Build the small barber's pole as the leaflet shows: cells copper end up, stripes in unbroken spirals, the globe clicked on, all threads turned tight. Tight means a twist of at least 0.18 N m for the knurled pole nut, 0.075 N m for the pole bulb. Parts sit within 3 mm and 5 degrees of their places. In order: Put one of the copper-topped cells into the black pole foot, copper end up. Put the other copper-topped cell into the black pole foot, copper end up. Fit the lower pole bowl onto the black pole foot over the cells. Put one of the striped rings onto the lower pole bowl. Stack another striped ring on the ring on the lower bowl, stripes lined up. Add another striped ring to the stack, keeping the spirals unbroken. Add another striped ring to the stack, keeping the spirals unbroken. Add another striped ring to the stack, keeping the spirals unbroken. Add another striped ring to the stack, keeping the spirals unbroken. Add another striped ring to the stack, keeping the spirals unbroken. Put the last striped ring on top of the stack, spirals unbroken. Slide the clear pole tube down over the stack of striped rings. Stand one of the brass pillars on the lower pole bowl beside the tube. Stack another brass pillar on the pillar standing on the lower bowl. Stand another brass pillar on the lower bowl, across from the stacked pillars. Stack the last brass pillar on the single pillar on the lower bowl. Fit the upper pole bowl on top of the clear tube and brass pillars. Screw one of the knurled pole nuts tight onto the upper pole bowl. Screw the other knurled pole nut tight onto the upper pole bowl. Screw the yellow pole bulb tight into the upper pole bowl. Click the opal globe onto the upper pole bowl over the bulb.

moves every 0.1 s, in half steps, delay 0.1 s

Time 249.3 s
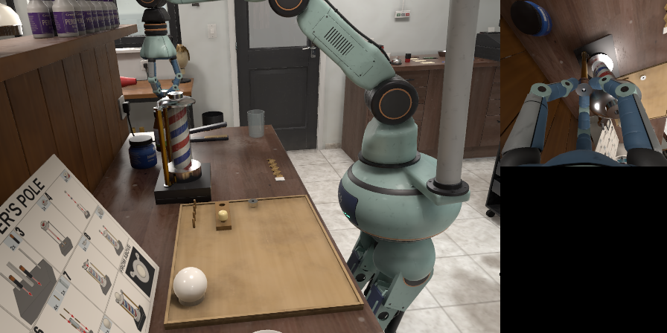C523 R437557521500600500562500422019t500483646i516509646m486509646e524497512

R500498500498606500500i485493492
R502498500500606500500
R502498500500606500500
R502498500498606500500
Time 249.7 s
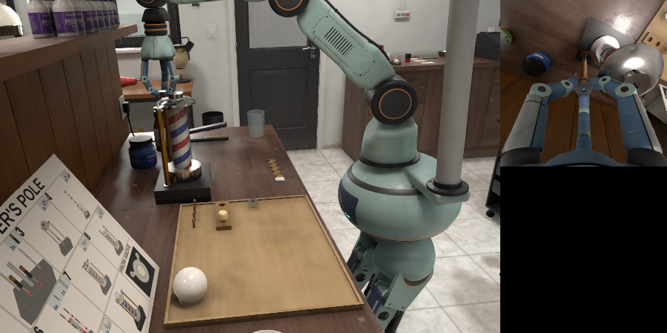C523 R437557521500600501487501401019t500483646i516509646m486509646e524497512

R502498500498608500500
R500498500498606500500
R500498498498608500500
R502498498498606500500
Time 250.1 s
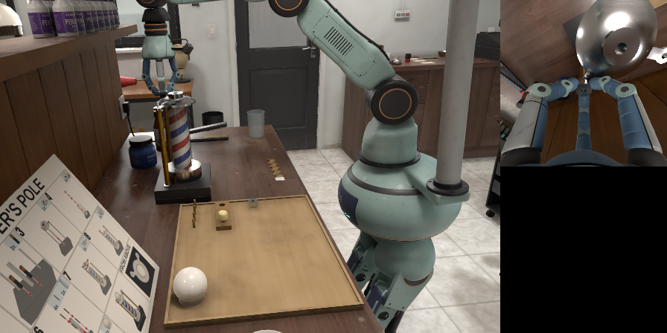C523 R437557522500600500419500441019t500483646i516509646m485509646e524497512

R500500498500606500500
R500498498500606500500i486492493m513489492
R500498498498606500500
R500498498498606500500
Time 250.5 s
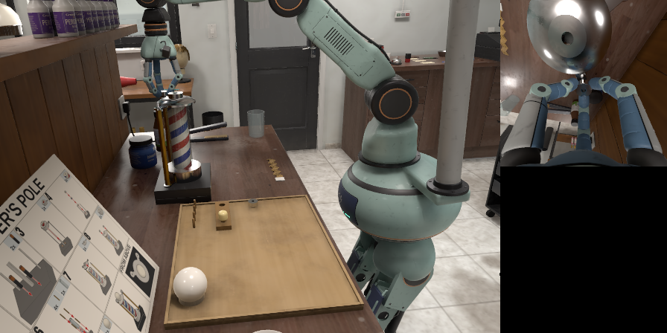C523 R437557522500600500402500518019t500483646i516509646m485509646e524497512

R500498498498606500500
R500500498498604500500
R500500498500608500500
R500498498500608500500
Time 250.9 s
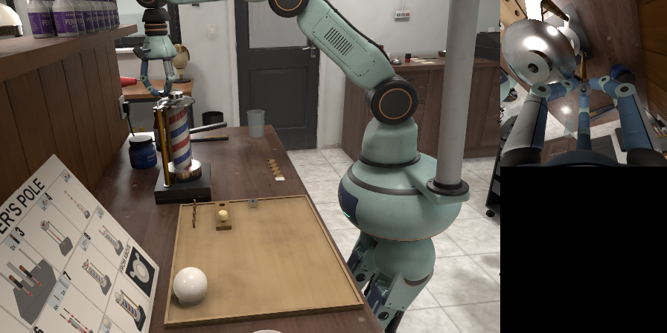C523 R437557522500600500444500583019t500483646i516508646m486510646e524497512

R498498498500600502500m511487492
R498498498500562502500
Ri484496492m510485492
R498500498500504500500
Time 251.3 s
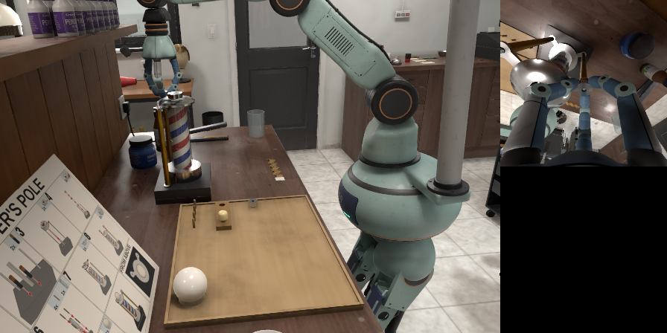C523 R437557521500600500499500600019t500483646i517507646m486511646e524497512

hold
Ri483497492
R496498500500504500500
R498498500498526500500i482496492m512491493
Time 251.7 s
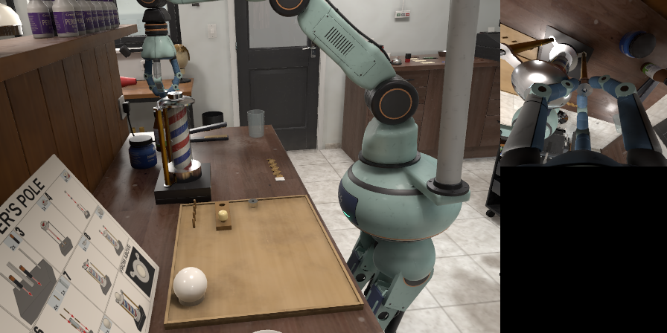C523 R437557521500600500500500600019t500484646i517508646m484506646e524497512

R498500500498550502500
R498500502500560500500
R498500502500558500500
R498500502500538500500i482498492m512491493
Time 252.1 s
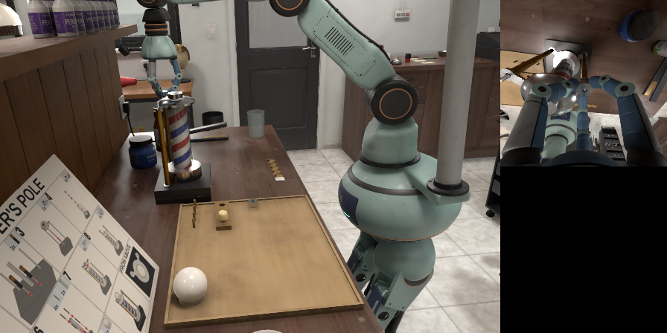C523 R437557521500600500535500594019t500484646i518507646m485507646e524497512

hold
hold
R498500502500526500500i481499492
R498500502500554500500
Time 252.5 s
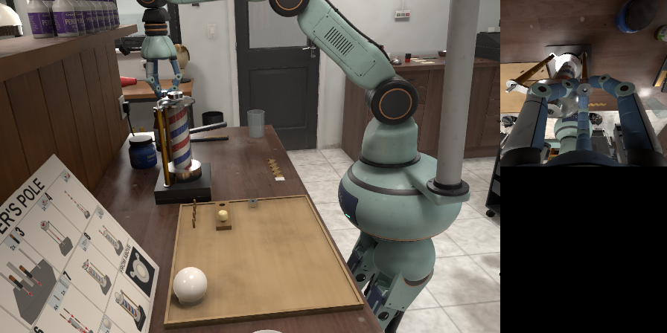C523 R437557521500600500547500588019t500484646i518507646m485508646e524497512

R500500504500562500500i480500491
R500500502500558500500i481502492m512486492
R502500502500536500500i481505493m511485492
R502498502500514500500m510482492
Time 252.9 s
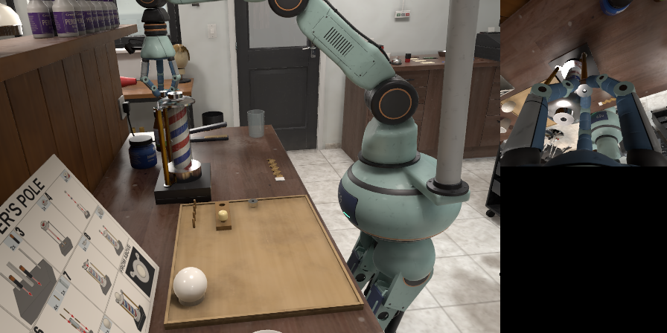C523 R437557521500600500579500561018t500484646i517504645m486512646e524497512

hold
Rt501509496m509481492
Rt501507497i487501495m510489494
Rt500503499i495501499m503495499
Rt500499500i501501500m499501500
Rt500497500i502503500m497501500
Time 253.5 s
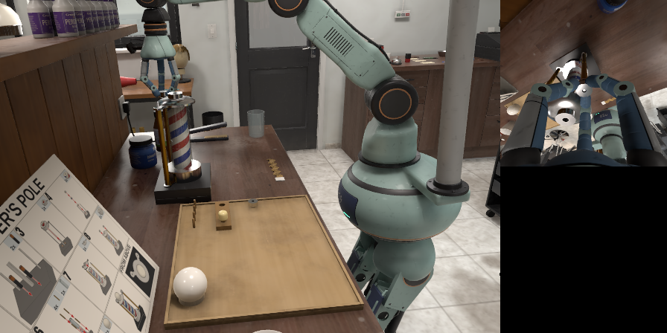C523 R437557521500600500581500559019t500484646i518503645m486512646e524497512

Rt500496500i504504500m495502500
Rt500493500i504507501m493501500
Ri503507501m495500500
Ri501505501m497499500
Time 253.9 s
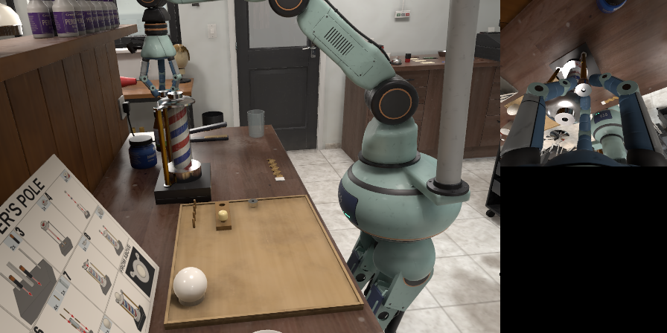C523 R437557522500600500581500559029t500478646i521507646m481514647e524497512

hold
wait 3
Ri500501500
R500500500500492500500
R500498500500454500500
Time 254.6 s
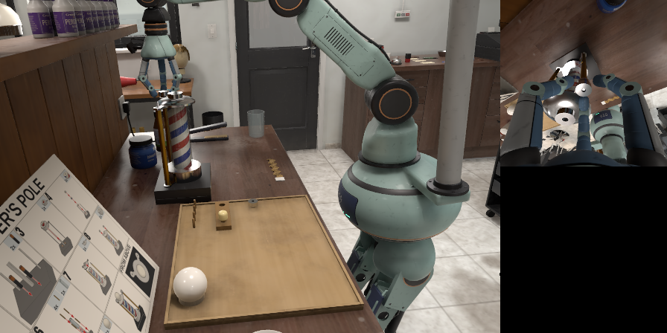C523 R437557521500600500581500559034t500475646i522512647m479513647e524497512

R502498498502412500500
R502500498502394500500
R500502500500398500500
R500502500500436500500
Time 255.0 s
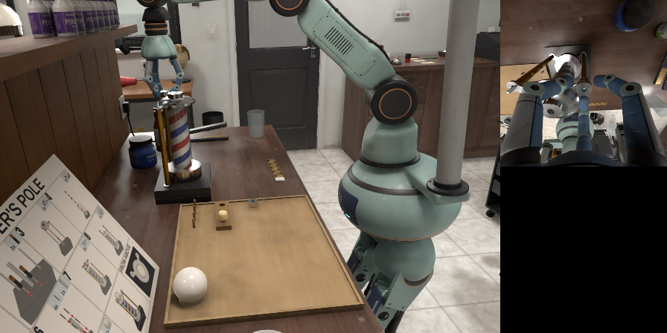C523 R437557521500600500538500593035t500475646i522513647m479513647e524497512

R500502500500478500500
R500500500
hold
Rt500504500i495497500m504497500
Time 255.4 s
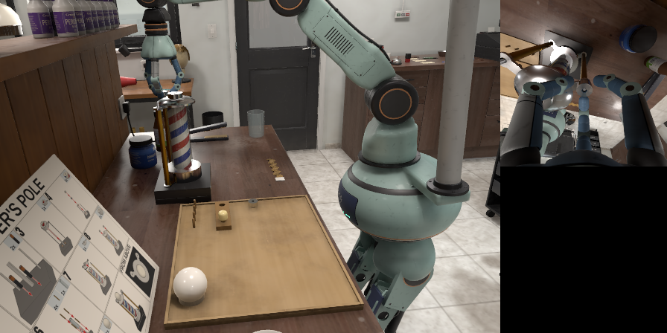C523 R437557521500600500509500600035t500475646i522513647m479513647e524497512

hold
Rt500504500i495497500m504497500
Rt500504500i495497500m504497500
Rt500504500i495497499m504497500
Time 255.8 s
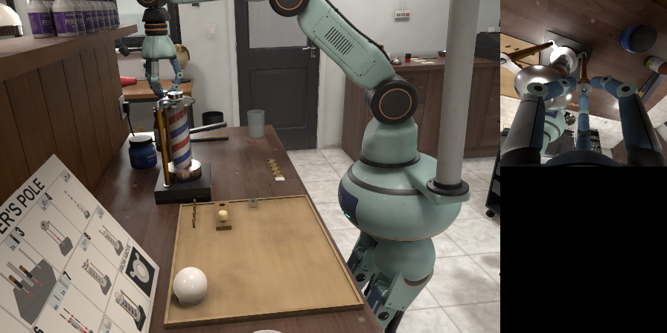C523 R437557521500600500510500600025t500479646i518510647m482510647e524497512

Rt500504500i499500499m501500500
Rt500502500
Rt500505498i491495496m508495496
Rt500509495i483490492m516491492
Rt500513493i479487488m520488488
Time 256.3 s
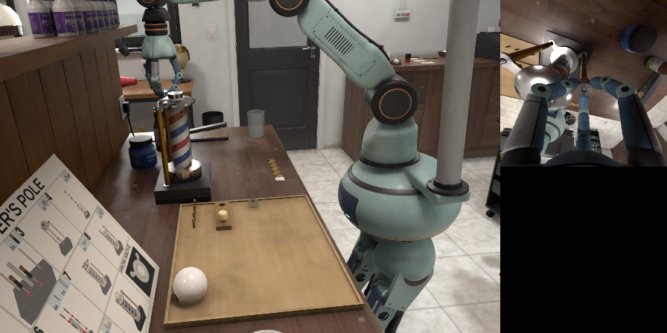C523 R437557521500600500510500600021t500483646i517510647m484509647e524497512

R500500500500508500500m519489489
R500500498500544500500i481489489
R500500498500582500500
R498500498498600500500i480491489m517487489
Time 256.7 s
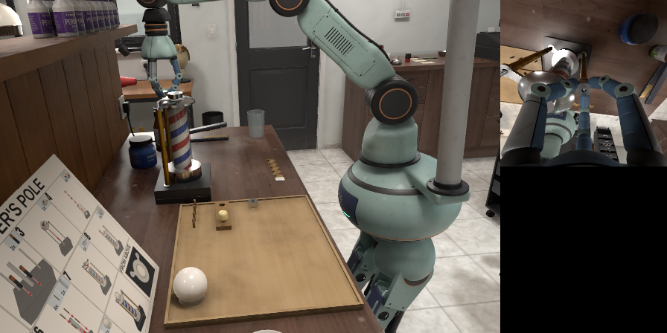C523 R437557521500600500532500595019t500483646i517507647m486511646e524497512

R496498500498598500500i478494489m515486490
R496500502500562500500t500513494i476497489m512484491
R500498500i477500490m512480490
Ri478502491m511478489
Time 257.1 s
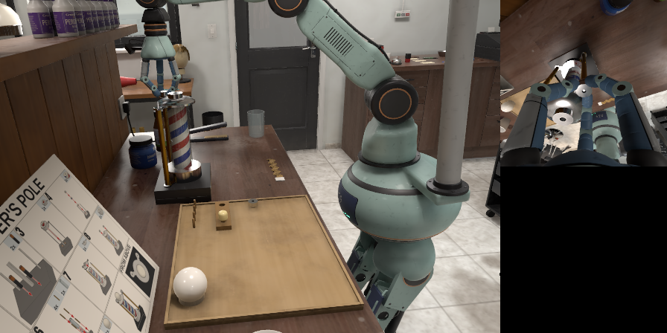C523 R437557521500600500577500564018t500484645i517502646m489514646e524497512

Ri477503491
Rt500509496i483499493m511485492
Rt500503499i494500498m503494498
R500498498500502500500t500499500i501501500m499501500
Rt500497500i502502500m497501500
Rt500495500i503503500m495502500
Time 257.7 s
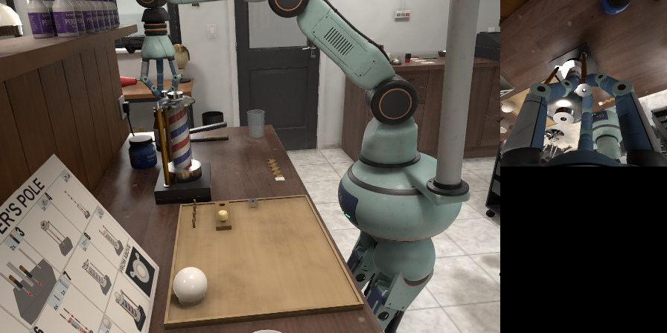C523 R437557521500600500577500563021t500482646i519502646m488516646e524497512

Rt500493500i505508500m492500500
Ri504510500m492498500
Ri502507500
Ri500504500m497498500
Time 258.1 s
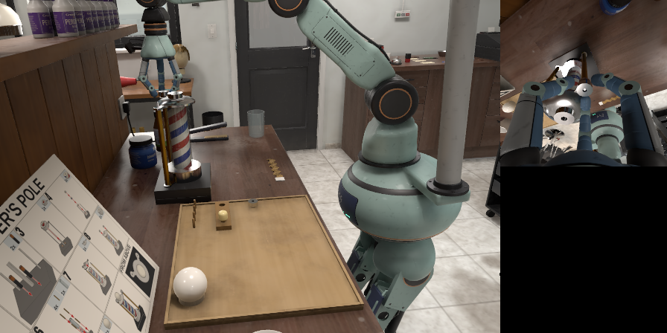C523 R437557521500600500577500563034t500475646i523510646m480515646e524497512

hold
hold
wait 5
R502486500500496500500
R504460500500488500500
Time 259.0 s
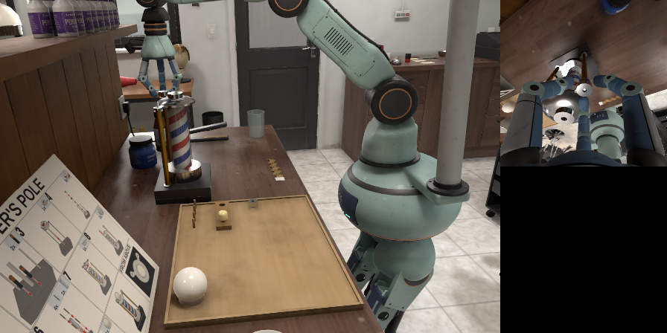C523 R437557521500600500577500564035t500475646i522513646m478513646e524497512

R524442499500474500500
R554442495500456500500
R575456486500444500500
R583482474500438500500
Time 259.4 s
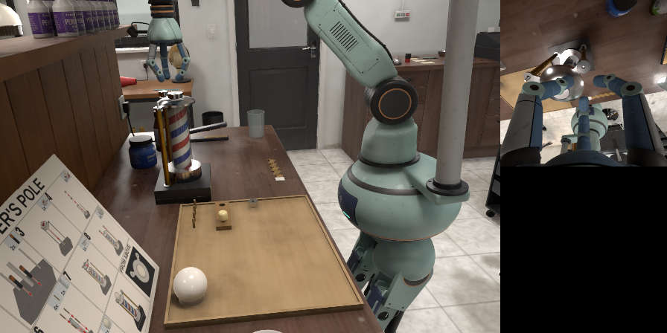C523 R445545520500600500559500581035t500475646i522513646m478513646e530492512

R578506462500436500500
R570518454500438498500
R562526451500440498500
R555530449500440500500
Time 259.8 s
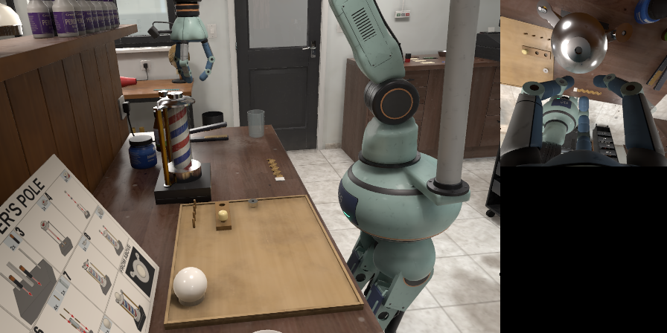C523 R461547512500600500514500599035t500475646i522513646m478513646e547479508

R551532449500438500500
R549532449500436500500
R547532449500438500500
R547532449500440498500
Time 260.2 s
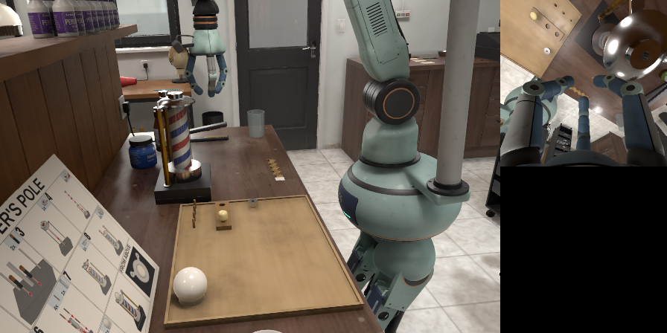C523 R473554500499600500467500594035t500475646i522513646m478513646e558475505

R547536449500438498500
R544540452500438500500
R544544454500438500500
R542548458500438500500
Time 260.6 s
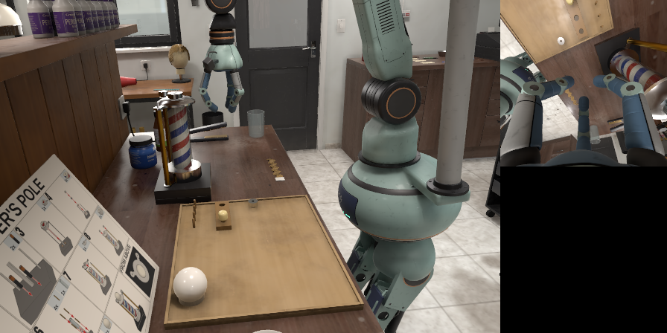C523 R483562489499600501427499568035t500475646i522513646m478513646e565472503

R538554460498438500500
R534562462498438498500
R530566466500440500500
R529572470500438500500
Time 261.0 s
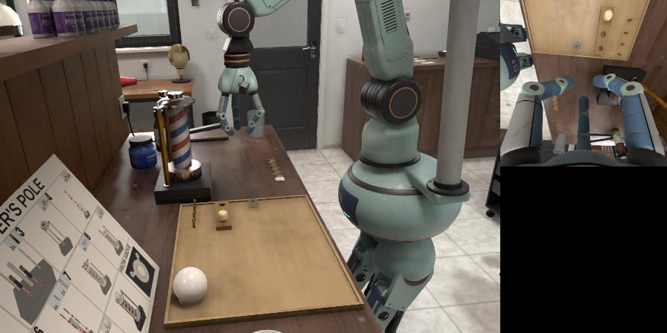C523 R492575481500600500404500527035t500475646i522513646m478513646e567472501

R525578475500438500500
R519586479500438500500
R513592483500440500500
R509598489500442500500
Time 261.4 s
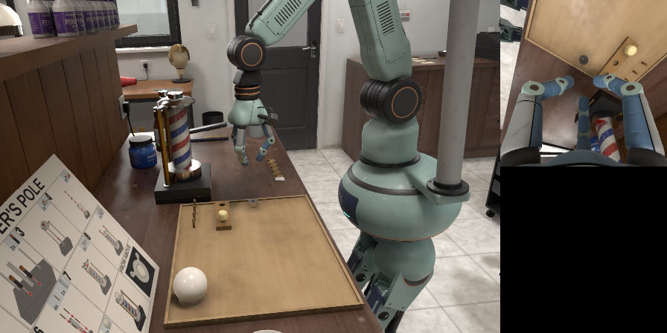C523 R497593475500600500402500480035t500475646i522513646m478513646e562474498

R504586494498454500500
R502568498498472502500
R502544500500488502500
R502518500
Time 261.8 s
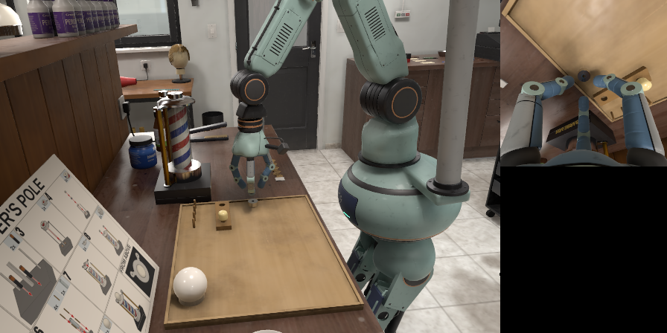C523 R498610474500600500412500452035t500475646i522513646m478513646e550479494

hold
hold
hold
R500516498
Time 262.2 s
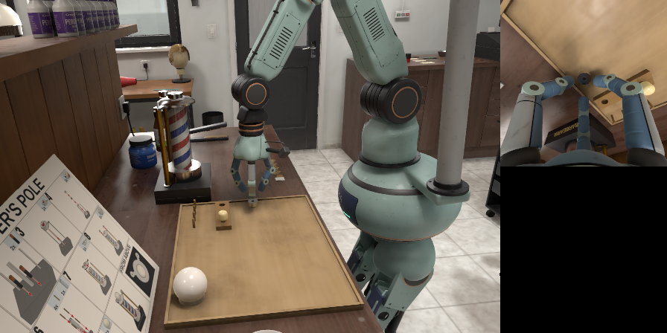C523 R498612474500600500412500452035t500475646i522513646m478513646e549480493

R500534498
R498540498500500498500
R498536498
R500522500
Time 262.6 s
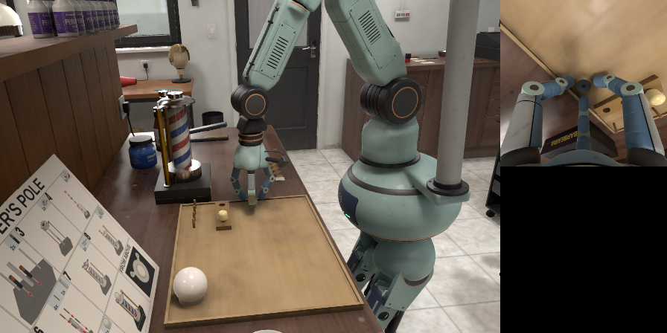C523 R498618474500600500412500452035t500475646i522513646m478513646e544483492

hold
R502500500
hold
Rt500503500i496498500m503498500
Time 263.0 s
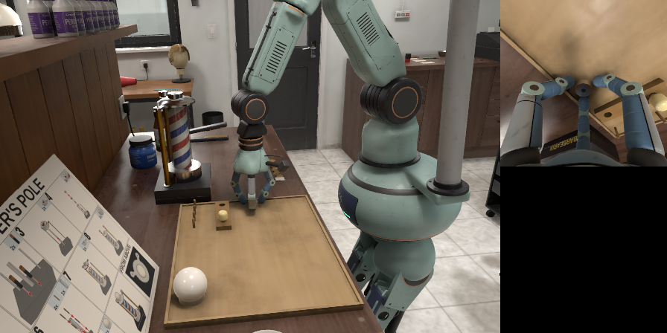C523 R498620474500600500412500452035t500475646i522513646m478513646e542484491

hold
Rt500503500m503498500
Rt500503500i496498500m504498500
Rt500503500i496498500m504498500
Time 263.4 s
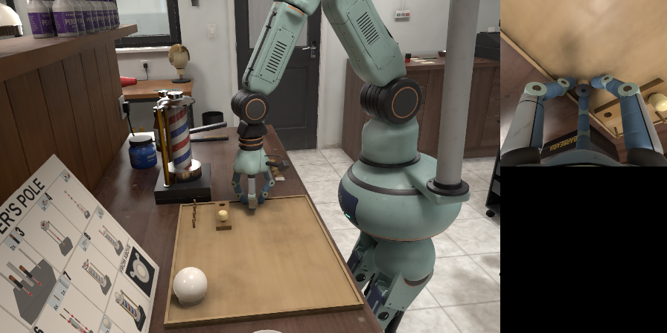C523 R498620474500600500412500452028t500478646i519511646m481511646e542484491

Rt500503500m504498500
Rt500503501i496498500m504498500
Rt500499501i499500500m500499500
Rt500504498i493496497m506496497
Rt500509495i487492493m512493493
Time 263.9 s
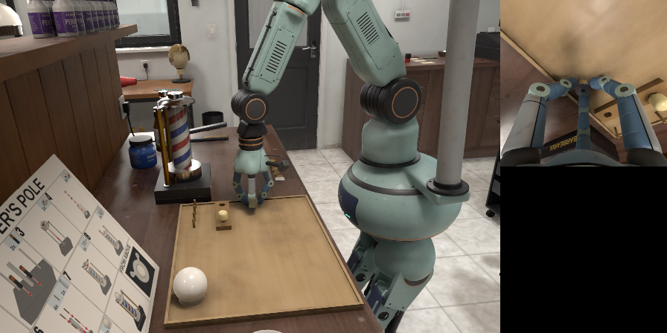C523 R498620474500600500412500452022t500480647i516510647m484510647e542484491

R500498500t500513494i484490491m516491491
R500482500t500512494i485491491
R500462500498496500500m514492492
R496436500498482500500
